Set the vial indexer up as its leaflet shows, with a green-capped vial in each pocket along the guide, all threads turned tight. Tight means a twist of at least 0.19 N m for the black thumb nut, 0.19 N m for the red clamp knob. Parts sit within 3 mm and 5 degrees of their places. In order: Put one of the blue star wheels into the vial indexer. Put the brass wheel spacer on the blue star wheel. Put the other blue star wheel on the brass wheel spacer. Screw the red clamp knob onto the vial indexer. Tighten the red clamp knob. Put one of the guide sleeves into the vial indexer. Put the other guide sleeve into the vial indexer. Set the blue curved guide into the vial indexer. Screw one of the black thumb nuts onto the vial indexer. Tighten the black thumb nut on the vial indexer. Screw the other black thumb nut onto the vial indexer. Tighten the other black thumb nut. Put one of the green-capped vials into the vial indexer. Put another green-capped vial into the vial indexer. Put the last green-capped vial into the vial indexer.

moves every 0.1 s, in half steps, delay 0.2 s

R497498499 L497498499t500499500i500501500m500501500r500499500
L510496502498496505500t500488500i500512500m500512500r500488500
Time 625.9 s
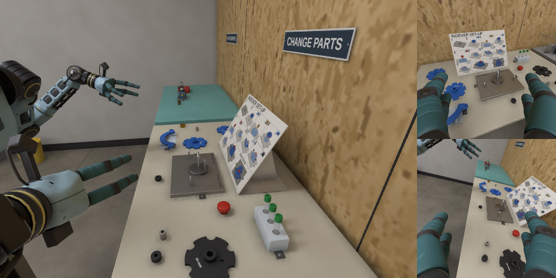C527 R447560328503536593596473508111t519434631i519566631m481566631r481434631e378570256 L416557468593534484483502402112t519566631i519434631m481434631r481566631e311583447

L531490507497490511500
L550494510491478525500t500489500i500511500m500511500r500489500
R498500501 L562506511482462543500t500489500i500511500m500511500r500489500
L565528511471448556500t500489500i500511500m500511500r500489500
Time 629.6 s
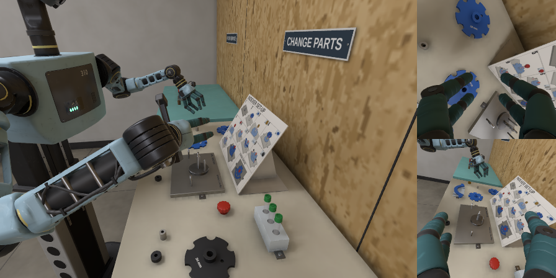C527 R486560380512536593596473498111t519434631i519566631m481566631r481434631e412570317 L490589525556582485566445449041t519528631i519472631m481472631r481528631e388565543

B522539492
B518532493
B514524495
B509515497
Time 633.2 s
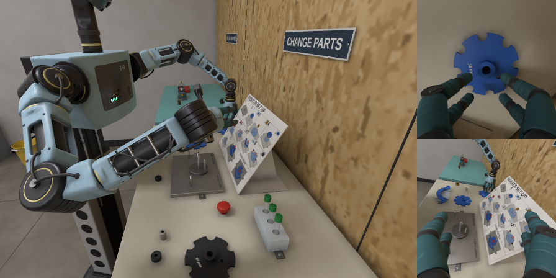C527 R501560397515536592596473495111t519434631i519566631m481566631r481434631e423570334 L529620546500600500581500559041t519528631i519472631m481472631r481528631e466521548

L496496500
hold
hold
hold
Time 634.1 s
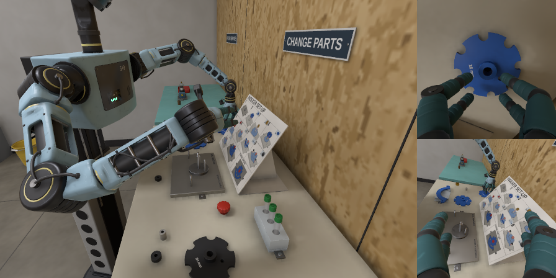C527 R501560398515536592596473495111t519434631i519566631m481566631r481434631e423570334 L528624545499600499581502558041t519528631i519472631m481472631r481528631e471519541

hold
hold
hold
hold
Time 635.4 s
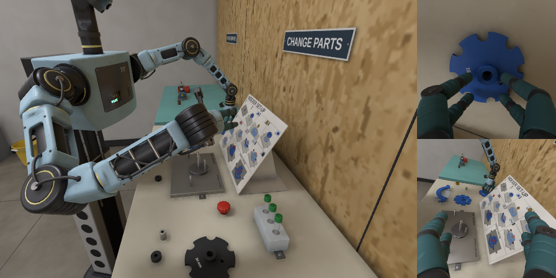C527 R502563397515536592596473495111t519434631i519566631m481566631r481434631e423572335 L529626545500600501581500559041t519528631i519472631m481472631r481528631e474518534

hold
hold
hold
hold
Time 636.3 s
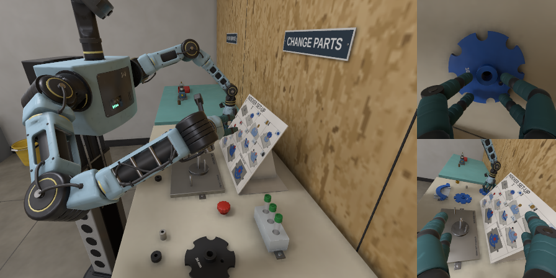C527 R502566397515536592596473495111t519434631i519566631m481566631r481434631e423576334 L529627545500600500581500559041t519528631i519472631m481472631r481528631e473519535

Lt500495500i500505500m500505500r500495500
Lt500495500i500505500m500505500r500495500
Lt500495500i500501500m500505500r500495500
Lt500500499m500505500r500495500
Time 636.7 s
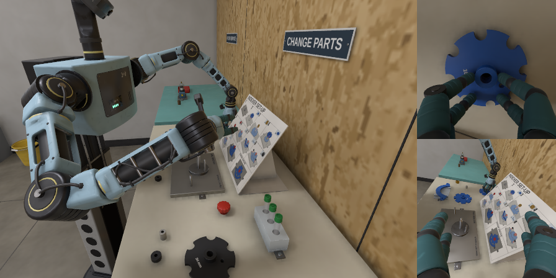C527 R501566397515536592596473495111t519434631i519566631m481566631r481434631e423576334 L530629546500600499581500559031t519523631i519476631m481477631r481523631e473522536

Lt500501500m500505500r500495500
Lm500505500r500495500
Lm500505500r500495500
Lm500505500r500495500
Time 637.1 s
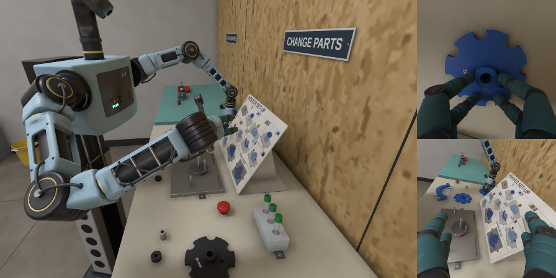C527 R502566397515536592596473495111t519434631i519566631m481566631r481434631e423576334 L530629545500600499581500558032t519523631i519475632m481483631r481517631e473522536

Lm500505500r500495500
Lm500505500r500495500
Lm500505500r500495500
Lm500505500r500495500
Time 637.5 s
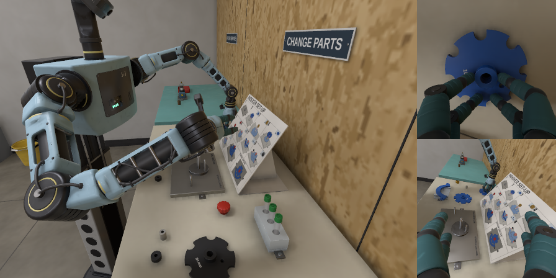C527 R502566397515536592596473495111t519434631i519566631m481566631r481434631e423576334 L530629545500600499581500559032t519524631i519476632m481487631r481513631e473522536

Lm500505500r500495500
Lt500499499i500502499m500501499r500499499
Lt500495499i500508498m500505497r500495497
Lt500491498i500513496m500510495r500490495
L497494499t500491498i500514496m500511495r500489495
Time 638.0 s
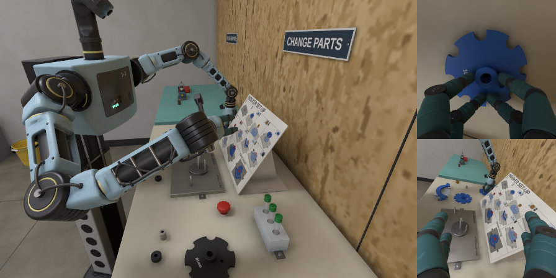C527 R502566397515536592596473495111t519434631i519566631m481566631r481434631e423576334 L530629545500600499581500559032t519523631i519476631m481492631r481508631e473522536

L497474499i500514496m500511495r500489495e491490509
L492448497t500492498i500515496e475472522
L470422482m500511495r500489495e454448537
R496498500 L441410461e437424540
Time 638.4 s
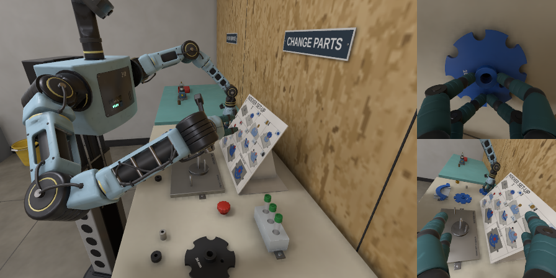C527 R502566397515536592596473495111t519434631i519566631m481566631r481434631e423576334 L530626545500600499581500558028t519521631i519478631m481494630r481506630e472520538

L410418436t500490497i500515495m500512494r500488494e426416539
L386430420e419420535
L374442410501500502500e419426526
L368446407e419436522
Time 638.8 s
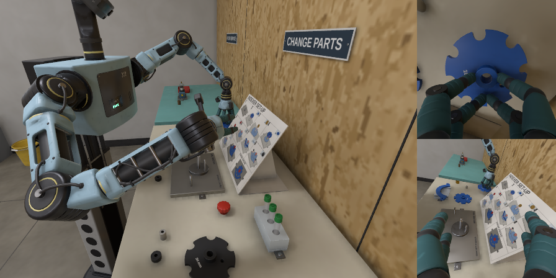C527 R501566398515536592596473495111t519434631i519566631m481566631r481434631e423576334 L519614538501600500581499559028t519522631i519478631m481494630r481506630e461508544

L368446407e419446522
L372446411e417462527
L393452425e429480528
L416462442e446488522
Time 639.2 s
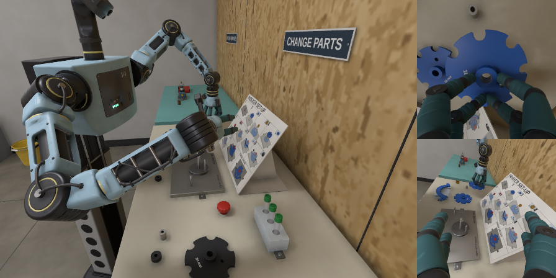C527 R502566397515536592596473495111t519434631i519566631m481566631r481434631e423576334 L500606525501600500581499559028t519521631i519478631m481494630r481506630e448498547

L447476464
L470488482
hold
hold
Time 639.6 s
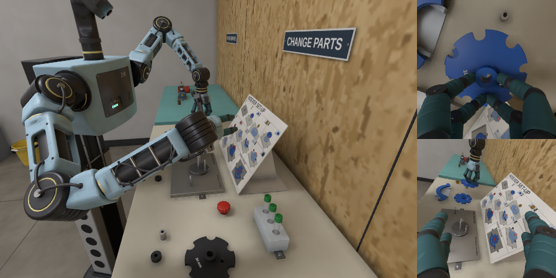C527 R501566397515536592596473495111t519434631i519566631m481566631r481434631e423576334 L490601518501600500581499559028t519521631i519478631m481494630r481506630e441496549

hold
hold
R497498499
R497490499e503492501 L497490499e502492499
R497478499e503480501 L497476499e502480499
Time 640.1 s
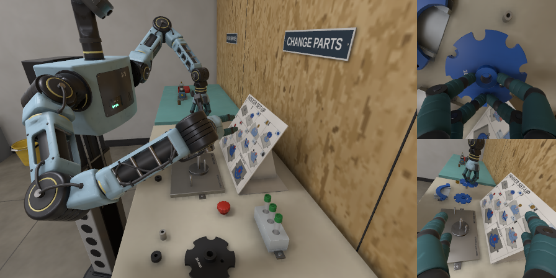C527 R501566397515536592596473495111t519434631i519566631m481566631r481434631e423576334 L489601517500600500581500559028t519521631i519478631m481494630r481506630e441496550

R497460499e503464501 L498458501e500462500
R497444499e505450502 L498442501e498450501
R497432499e505440502 L498430501e494442501
R497432499e505438502 L497432499e498440501
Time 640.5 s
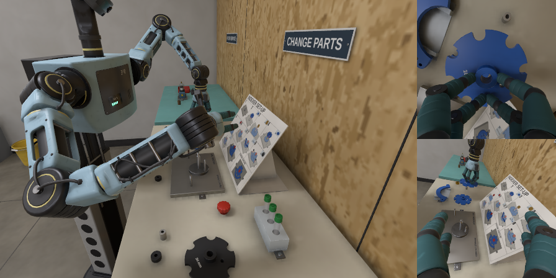C527 R502561397515536592596473495111t519434631i519566631m481566631r481434631e424571334 L489596517500600500581500559028t519521631i519478631m481494630r481506630e440491550

R497432499e504438500 L497434499e500440500
R497438499e503440501 L497438499e502442499
R498440501e503442501 L497440499e502442499
R498444501e501444502 L497442499e502444499
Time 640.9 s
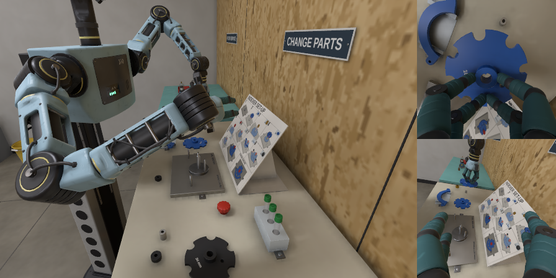C527 R502551397515536592596473495111t519434631i519566631m481566631r481434631e424562334 L489586517500600500581500559028t519521631i519478631m481494630r481506630e439482550

R496444500e501444502 L497442499e502444499
R496442500e501444502 L497442499e503444501
R496442500e501442502 L497442499e504444500
R497448499e499442503 L497448499e509444500
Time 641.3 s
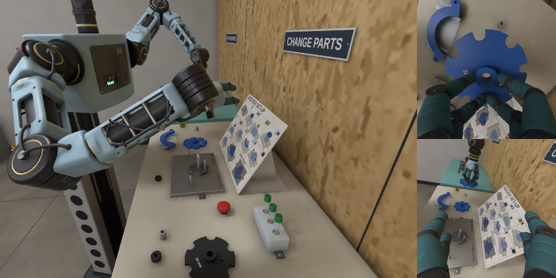C527 R502542397515536592596473495111t519434631i519566631m481566631r481434631e424553334 L489578517500600500581500559028t519521631i519478631m481494630r481506630e439474550

R497462499e498452501 L498460501e511452499
hold
hold
hold
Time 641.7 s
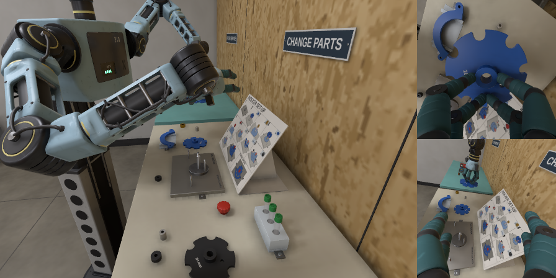C527 R501536397515536592596473495111t519434631i519566631m481566631r481434631e423546334 L489571517500600500581500559028t519521631i519478631m481494630r481506630e441466550

hold
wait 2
L498498505500496500500e498508510
L502500512500490500500e494520519
L504504521500484500500e490536532
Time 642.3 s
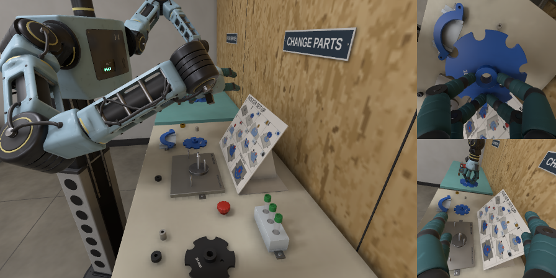C527 R501535397515536592596473495111t519434631i519566631m481566631r481434631e423545334 L489571517500600500581500559028t519521631i519478631m481494630r481506630e441465550

L506510524500480500500e488552542
L503518523500480500500e487570552
L501524515500480500500e486592559
L500528504502482499500e488610558
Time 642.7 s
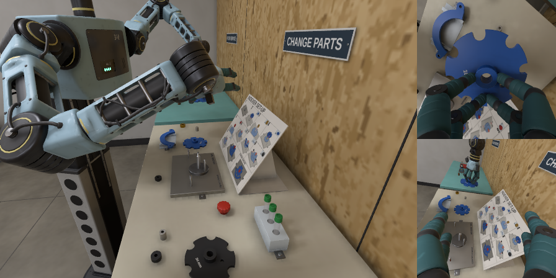C527 R501535397515536592596473495111t519434631i519566631m481566631r481434631e423545334 L490572520500600500576500565028t519521631i519478631m481494630r481506630e439470554

L500530496502486499500e487630557
L500530487502488499500e484648551
L499532480e483664541
Re504500503 L499534471500494500500e491666521
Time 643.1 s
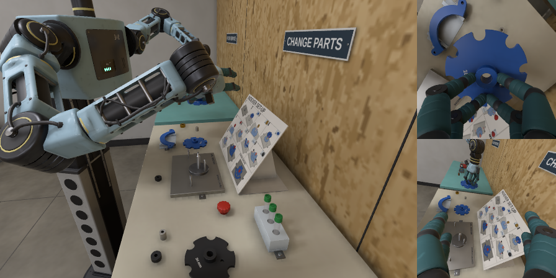C527 R501535397515536592596473495111t519434631i519566631m481566631r481434631e423545334 L490576521500600500570500571028t519521631i519478631m481494630r481506630e437485563

L498540458e505656502
L500548435500500500500e526640484
L502552404502506499500e550626467
L503554368502516499500e580616445
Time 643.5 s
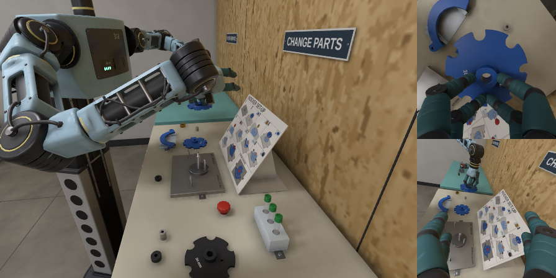C527 R501535398515536592596473495111t519434631i519566631m481566631r481434631e423545335 L491582517500600499567501574028t519521631i519478631m481494630r481506630e435508568

L503552329502528499500e607608419
L502542300500542500500e629592392
L498526284499552498500e637570370
L491508284499560498500e634542355
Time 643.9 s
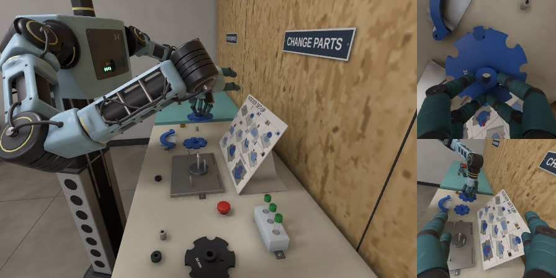C527 R502535398515536592596473495111t519434631i519566631m481566631r481434631e423545335 L491592494499600500575501566028t519521631i519478631m481494630r481506630e449531557

L485492294501564497500e623518350
L481480312499566498500e607496351
L477472331499564498500e589484359
L479468353499562498500e570474371
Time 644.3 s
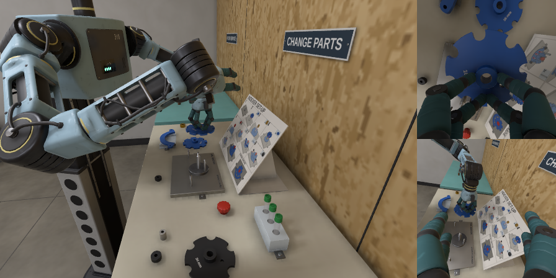C527 R502535397515536592596473495111t519434631i519566631m481566631r481434631e423545335 L491593461499600501592500539028t519521631i519478631m481494630r481506630e469537535

L482466374498556501500e554468384
L485466397498550501500e540464404
L488470421498540501500e528468424
L492476446498530501500e518476448
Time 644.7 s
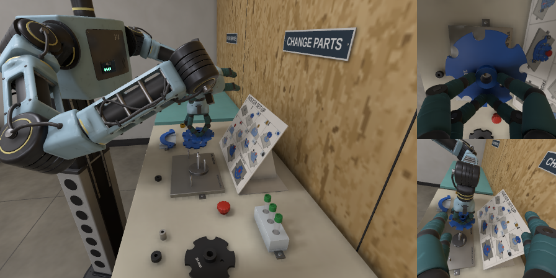C527 R501535397515536592596473495111t519434631i519566631m481566631r481434631e423545335 L488588440499600501600500509028t519521631i519478631m481494630r481506630e479532516

L495484469e510484468
L497490486
hold
hold
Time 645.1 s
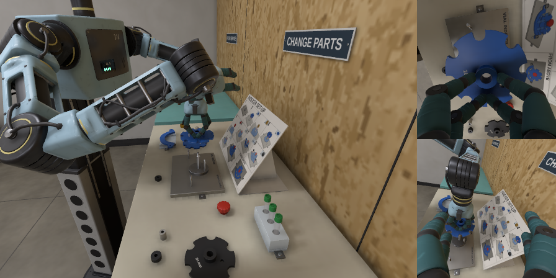C527 R501535397515536592596473495111t519434631i519566631m481566631r481434631e423545334 L487585433499600501600501497028t519521631i519478631m481494630r481506630e481530509

L496498502499500498500
hold
hold
L496516502
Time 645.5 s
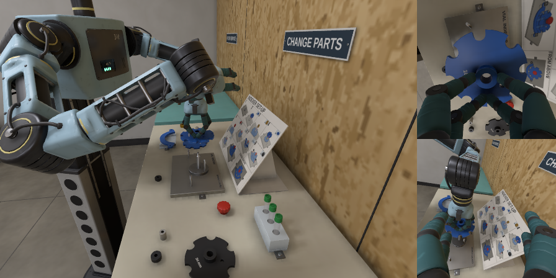C527 R501535397515536592596473495111t519434631i519566631m481566631r481434631e423545335 L487585433499600500600501496028t519521631i519478631m481494630r481506630e481529509

L499536503
L499560503
L500572504
L497570504497502499500
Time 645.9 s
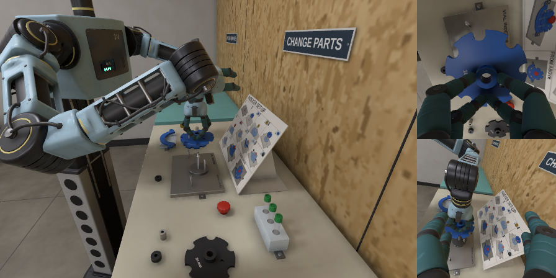C527 R501535397515536592596473495111t519434631i519566631m481566631r481434631e423545335 L487588433500600500600500496028t519521631i519478631m481494630r481506630e481530509

L497560504
L497540504
hold
hold
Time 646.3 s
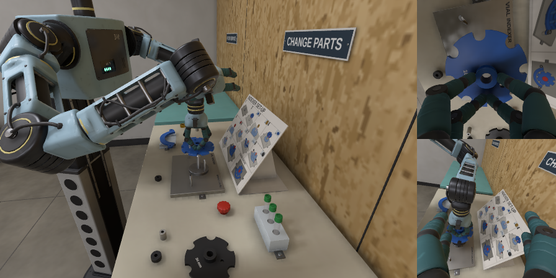C527 R501535397515536592596473495111t519434631i519566631m481566631r481434631e423545334 L487600433500600500600500495028t519521631i519478631m481494630r481506630e479535509

hold
hold
hold
hold
hold
